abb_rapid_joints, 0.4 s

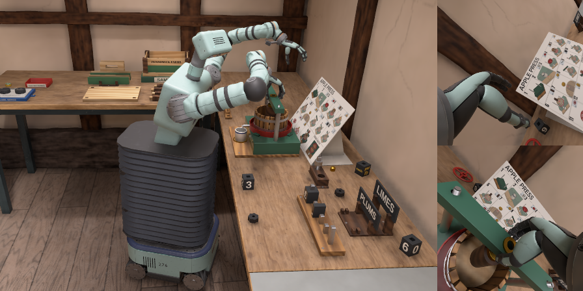R joints 125 33 -67 106 113 -112 121, 460 89 1010, 0 -1 -100, 96 28 0, 36, tips 13 13 104, 19 61 106, 3 62 105. L joints 62 114 -18 108 123 -60 32, 538 360 1111, 33 -9 -94, -91 24 -34, 71, tips 13 3 105, 18 -81 105, 3 -81 105. Torso joints 123. Base. Camera 561 -1702 1689, -17 87 -47, 98 21 3
T_ROB_R: MoveAbsJ [125.4,33.3,-67.3,105.8,112.8,-112.1,120.9], vmax, fine, tool0;
T_ROB_R: g_MoveTo 35.8;
T_ROB_R: Set_thumb [13.2,13.2,104.4];
T_ROB_R: Set_index [18.9,61.3,105.5];
T_ROB_R: Set_middle [2.8,61.8,105.4];
T_ROB_L: MoveAbsJ [61.9,114.5,-18.4,107.9,122.7,-60.1,32.1], vmax, fine, tool0;
T_ROB_L: g_MoveTo 71.4;
T_ROB_L: Set_thumb [12.6,2.8,104.6];
T_ROB_L: Set_index [17.6,-81.0,105.5];
T_ROB_L: Set_middle [3.0,-81.2,105.4];
Set_torso [123.4];
Set_base [0.0,0.0,0.0];

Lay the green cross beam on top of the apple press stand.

T_ROB_R: MoveAbsJ [125.6,33.2,-67.2,105.6,113.1,-112.2,120.8], vmax, fine, tool0;
T_ROB_R: g_MoveTo 43.1;
T_ROB_R: Set_thumb [13.0,9.1,104.5];
T_ROB_R: Set_index [18.9,66.5,105.5];
T_ROB_R: Set_middle [2.7,67.4,105.5];
T_ROB_L: MoveAbsJ [61.9,114.4,-18.4,107.9,122.6,-60.2,32.2], vmax, fine, tool0;
T_ROB_L: g_MoveTo 71.6;
T_ROB_L: Set_thumb [13.1,3.2,104.3];
T_ROB_L: Set_index [17.5,-80.5,105.4];
T_ROB_L: Set_middle [3.1,-80.8,105.4];
